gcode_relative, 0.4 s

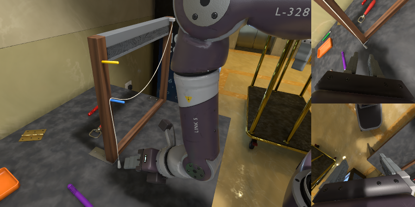R 313 -158 1125, 0 0 -100, 0 100 0, 94. L 393 368 875, 69 37 -63, -11 -80 -58, 32. Camera 76 493 1296, 73 -42 -54, -48 -88 4

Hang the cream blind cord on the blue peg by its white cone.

T1 G91 G1 X-0.5 Y-0.4 Z0.1
T2 G91 G1 X-32.0 Y-17.4 Z37.0
